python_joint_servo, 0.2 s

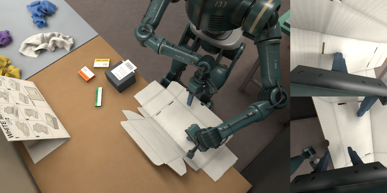R joints 75 -10 -92 90 57 -89 19, 375 159 60, 32 8 -94, 94 -18 30, 57. L joints 54 41 -53 72 84 -87 11, 526 246 16, -6 -38 -92, -17 -91 38, 0. Torso joints 362. Base. Camera 856 346 1001, -33 -35 -88, -65 76 -7
right.servo_j([1.317, -0.173, -1.614, 1.564, 0.986, -1.548, 0.339])
right.gripper.move(0.057)
left.servo_j([0.949, 0.720, -0.930, 1.263, 1.463, -1.524, 0.195])
left.gripper.move(0.000)
torso.move(0.362)
base.move(0.000, 0.000, 0.000)

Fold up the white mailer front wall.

right.servo_j([1.324, -0.140, -1.544, 1.484, 1.070, -1.523, 0.227])
right.gripper.move(0.056)
left.servo_j([0.941, 0.712, -0.939, 1.246, 1.457, -1.521, 0.179])
